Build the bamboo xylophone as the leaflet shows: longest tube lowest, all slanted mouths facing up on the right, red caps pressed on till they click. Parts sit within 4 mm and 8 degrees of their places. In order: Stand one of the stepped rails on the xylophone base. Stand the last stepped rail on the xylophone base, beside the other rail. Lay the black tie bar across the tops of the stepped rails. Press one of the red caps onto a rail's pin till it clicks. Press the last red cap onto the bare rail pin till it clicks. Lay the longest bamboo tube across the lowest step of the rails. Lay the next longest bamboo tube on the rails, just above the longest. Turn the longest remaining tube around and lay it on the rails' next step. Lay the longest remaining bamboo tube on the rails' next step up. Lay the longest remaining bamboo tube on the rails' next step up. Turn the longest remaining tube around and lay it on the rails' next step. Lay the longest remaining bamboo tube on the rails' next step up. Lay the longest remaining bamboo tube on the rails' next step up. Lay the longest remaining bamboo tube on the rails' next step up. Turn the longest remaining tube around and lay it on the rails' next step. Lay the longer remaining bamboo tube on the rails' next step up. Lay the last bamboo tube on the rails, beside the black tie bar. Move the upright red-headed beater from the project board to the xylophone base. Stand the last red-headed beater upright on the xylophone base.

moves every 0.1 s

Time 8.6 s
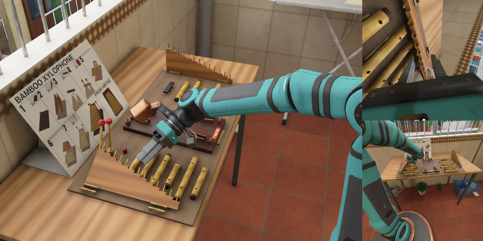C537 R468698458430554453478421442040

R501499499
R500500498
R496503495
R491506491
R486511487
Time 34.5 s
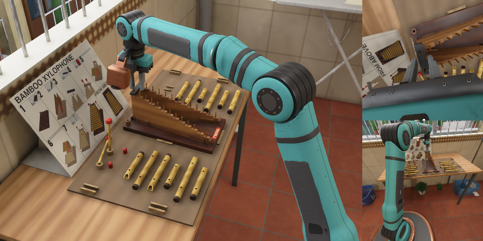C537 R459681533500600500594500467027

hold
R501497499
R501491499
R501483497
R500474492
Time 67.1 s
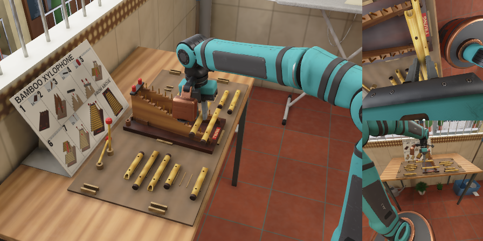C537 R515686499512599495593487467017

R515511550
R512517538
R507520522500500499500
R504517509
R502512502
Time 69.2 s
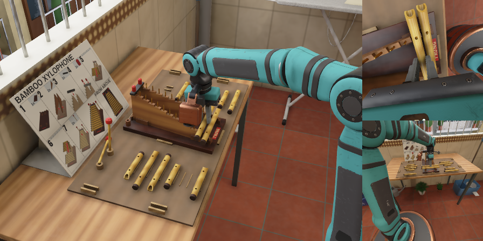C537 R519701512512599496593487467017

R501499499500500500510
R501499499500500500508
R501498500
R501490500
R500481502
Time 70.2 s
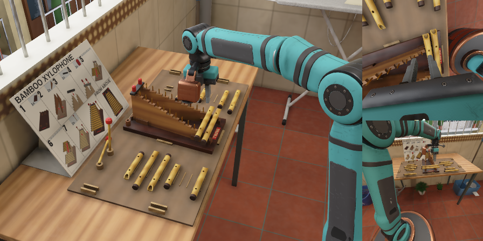C537 R517689529509600497594491467032

R491507563503500509500
R491511563505500511500
R490513562505500511500
R490514562505500511500
R491516561504500510500
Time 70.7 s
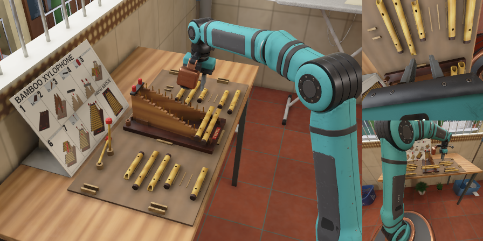C537 R512695558492600502594508466032

R492517557503500508500
R493518550
R495517536
R497515523501500501500
R499510510
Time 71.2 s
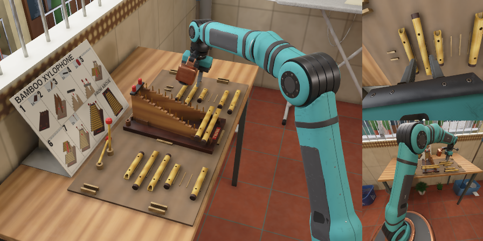C537 R510704577487599504593514467032

R501507503
hold
hold
hold
R501506498
R500514498
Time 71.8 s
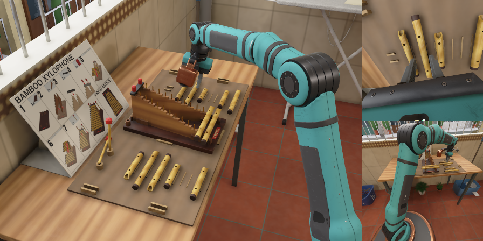C537 R510706578487599504593514467032

R500519498
R500517499
R501513498
R501508499
hold
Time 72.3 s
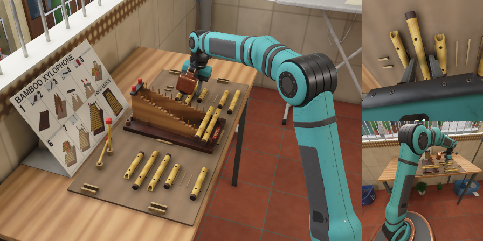C537 R510714577487599504593514467032

hold
R501498499500500500468
hold
hold
hold
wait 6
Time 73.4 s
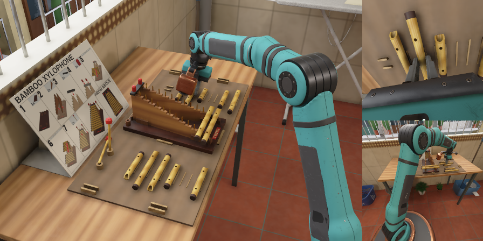C537 R510714577487599504593514467017

R500490498
R500482497
R501476492501504500500
R502476486501509500500
R502478478500519500500
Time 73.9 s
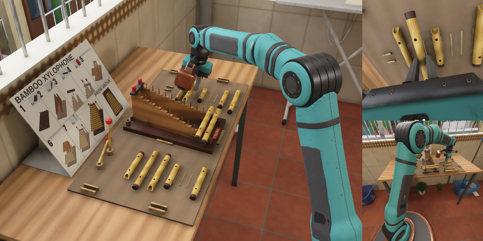C537 R510706574487599506591514460017

R502481474500529500500
R503483471500541500500
R503485471500549501500
R504485470500553501500
R504486470500555501500
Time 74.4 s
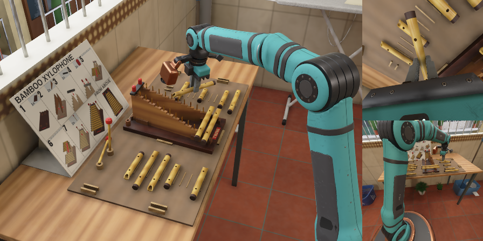C537 R511699561494599513541514410017

R504486469500555500500
R504486468500556500500
R504485469500556500500
R504485468500556500500
R504486468500555500500
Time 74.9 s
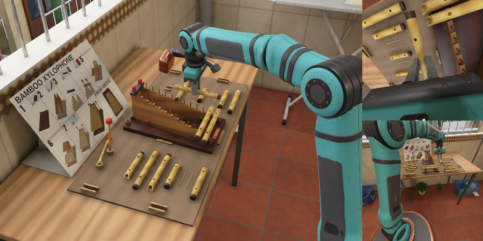C537 R512693546507599512453514413017

R504485467500555500500
R503486467500556500500
R503486467500556500500
R503487466500555500500
R502489466499553500500
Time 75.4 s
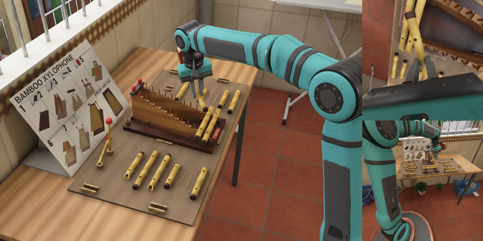C537 R513688531513599503402514484017

R502491466499547500500
R502493466499538500500
R502499466500525500500
R502505468500515500500
R501511477
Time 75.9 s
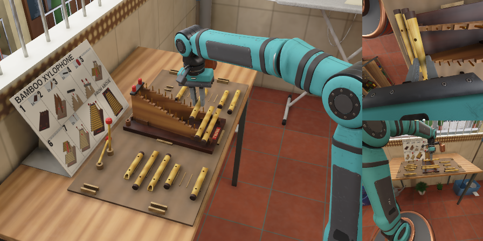C537 R513687516513599496406514532017

R501515486
R501513494
R501509497
R501503499500501500500
hold
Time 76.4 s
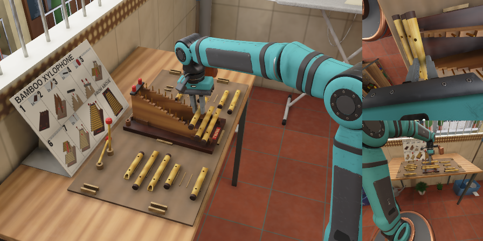C537 R513693514513599495407514533017

hold
hold
R501500498500500499500
R501502498500501497500
R501505499
R501506499
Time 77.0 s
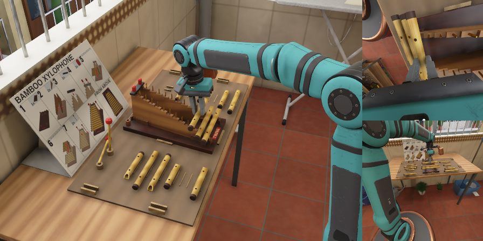C537 R513694514516599495407517534017

R501508499
R501509499
R500509499
R500507499
R500504499500500500500
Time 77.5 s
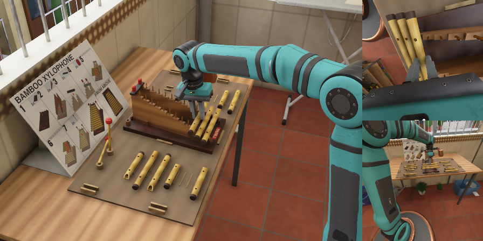C537 R513699513516599495407517534017

R501502499
hold
hold
R501499499
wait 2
R501498499500500500510
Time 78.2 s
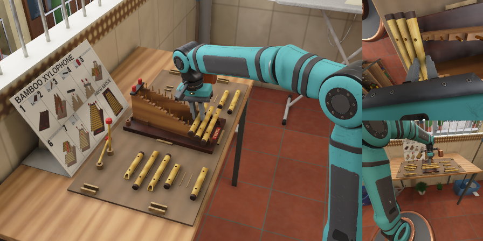C537 R514699513516599495407517534017

R501498499500500500508
hold
hold
R500498499
R500490499
R499481497
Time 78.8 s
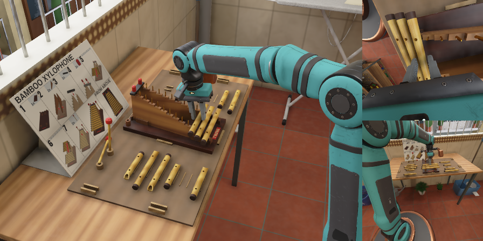C537 R513698513516599495407517534025

R493471490
R485467481
R474473469
R466484459500500501507
R461497453
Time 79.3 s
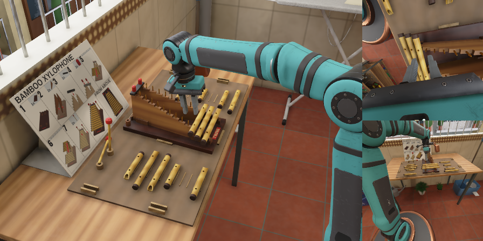C537 R506687506516599495407517534026

R459505452
R459511452500499501500
R459514452500499502500
R460516452
R461518453499500502500
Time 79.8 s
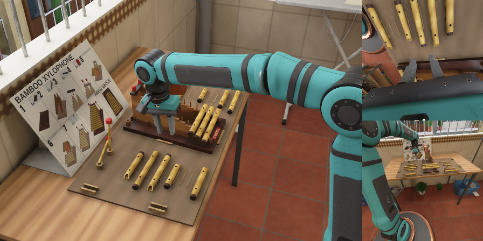C537 R484692482514599496407515533032

R464522457
R469524463
R479523474
R488519485
R496514494
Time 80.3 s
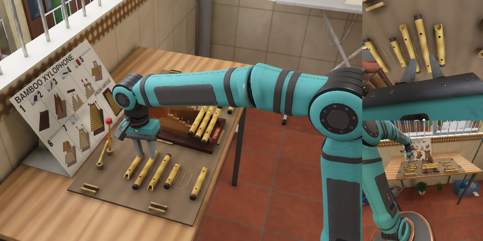C537 R471702467514599495407515533032

R499509497
hold
R501500499
hold
hold
R501506499
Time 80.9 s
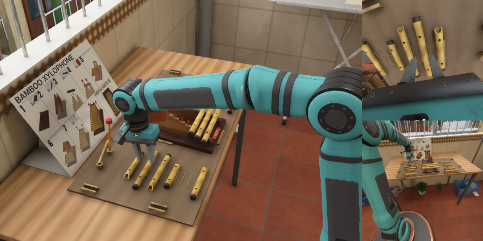C537 R471705467513599495407514533032

R500514499
R500519499
R500518499
R501513499
R501508500
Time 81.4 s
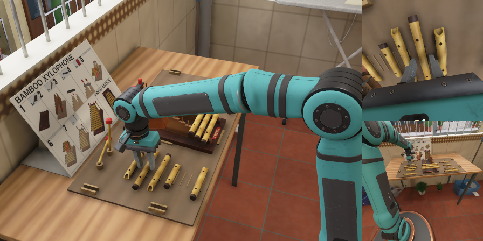C537 R471713467513599495407514533032

R501503500
hold
hold
R501499499501500500468
hold
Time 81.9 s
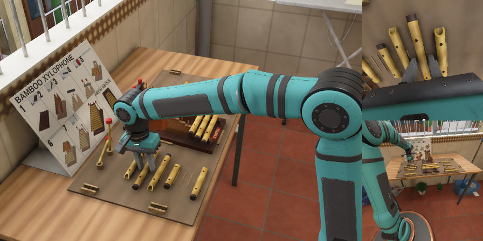C537 R471714467513599496407514533019

hold
hold
R500494499
R500487499
R502474501
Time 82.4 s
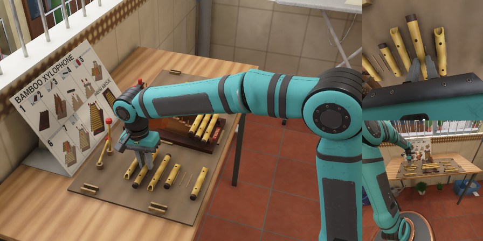C537 R471711467514599496407514533017

R505460504
R509451510
R515449518
R521454527
R527463535
